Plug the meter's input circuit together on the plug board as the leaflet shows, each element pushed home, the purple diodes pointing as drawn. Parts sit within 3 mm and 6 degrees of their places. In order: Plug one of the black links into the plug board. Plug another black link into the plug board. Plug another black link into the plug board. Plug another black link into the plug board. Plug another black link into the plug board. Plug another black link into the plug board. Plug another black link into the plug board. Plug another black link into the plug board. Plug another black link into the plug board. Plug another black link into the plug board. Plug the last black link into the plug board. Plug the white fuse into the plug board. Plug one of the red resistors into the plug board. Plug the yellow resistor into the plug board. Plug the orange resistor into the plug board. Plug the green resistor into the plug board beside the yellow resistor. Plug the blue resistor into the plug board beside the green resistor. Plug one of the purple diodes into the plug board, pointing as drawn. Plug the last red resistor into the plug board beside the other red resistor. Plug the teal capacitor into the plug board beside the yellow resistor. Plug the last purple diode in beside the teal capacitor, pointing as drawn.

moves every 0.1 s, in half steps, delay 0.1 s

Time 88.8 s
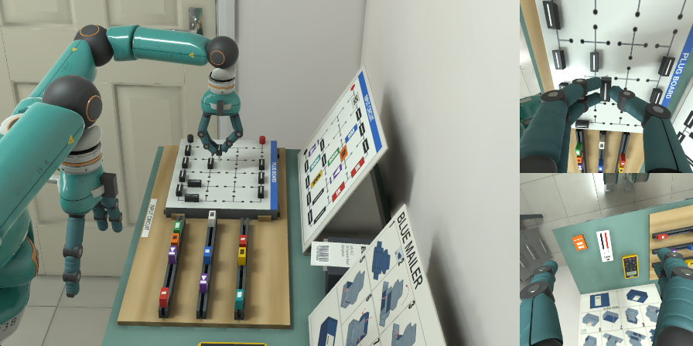C531 R443658450500600499516501599126t500425646i512574647m488574647e411625389 L478706621495600500600505499008t500512644i512487646m488487646e407649631

L476504589
L483506570501500502500
L486510551
L495506525
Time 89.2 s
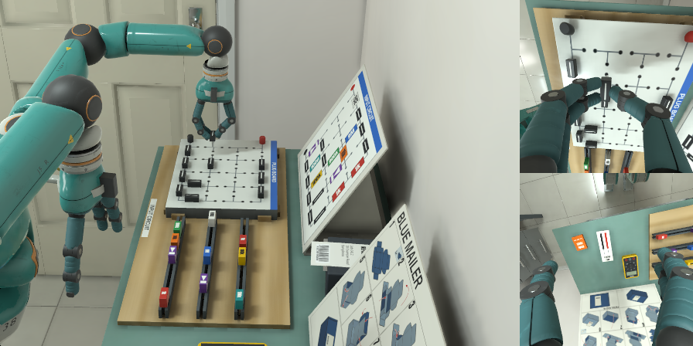C531 R443658450500600499516501599126t500425646i512574647m488574647e411625389 L474707636494600500600506499008t500512644i512487646m488487646e403650632

hold
hold
hold
hold
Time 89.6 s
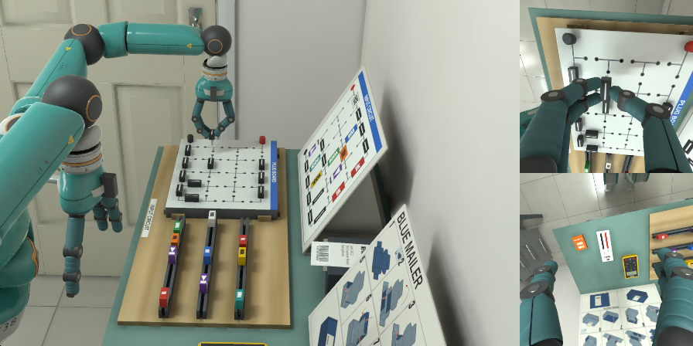C531 R443658450500600499516501599126t500425646i512574647m488574647e411625389 L473708638494600500600506499008t500512644i512487646m488487646e403650632

L502518499498500501500t500479489i500519491m500519491
L501534497498502504500
L501534497
L502526499498500501500
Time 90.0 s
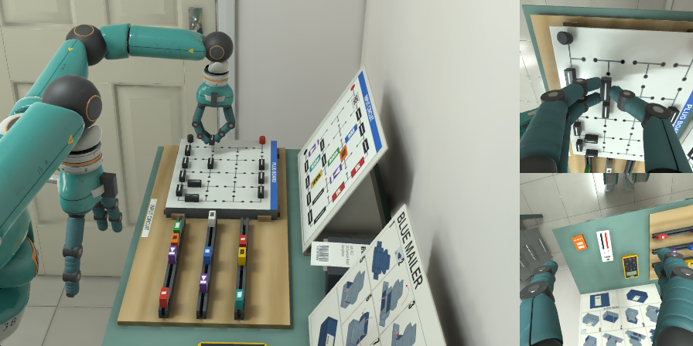C531 R443658450500600499516501599126t500425646i512574647m488574647e411625389 L473712638492600499600508498008t500512644i512487646m488487646e403650632

L500526500
L498528501
L500530500
L500534500
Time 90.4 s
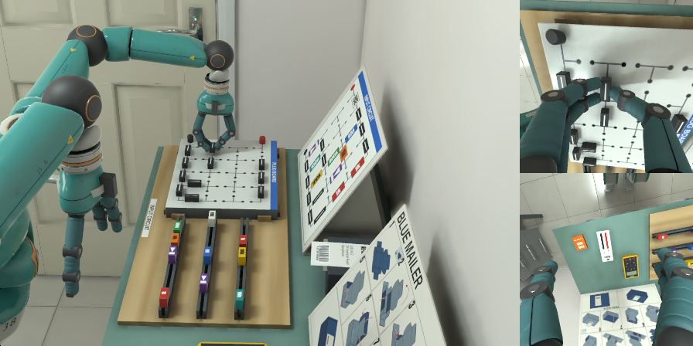C531 R443658450500600499516501599126t500425646i512574647m488574647e411625389 L474718638492600499600508498008t500512644i512487646m488487646e404650632

L498530501t500478488i500520491m500520490
L498528501t500475486
L498512501t500474485i500522490m500522490
L498498501t500473483i500523489m500524489
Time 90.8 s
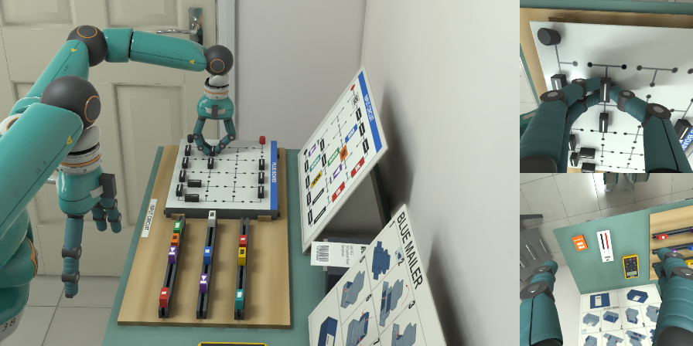C531 R443658450500600499516501599126t500425646i512574647m488574647e411625389 L474720638492600499600508498007t500511644i512486646m488487645e405651632

L500498500t500472483i500524489
L499498498
Lm500525488
hold
Lt500478488i500518492m500519492
L498500501t500492497i500507498m500507498
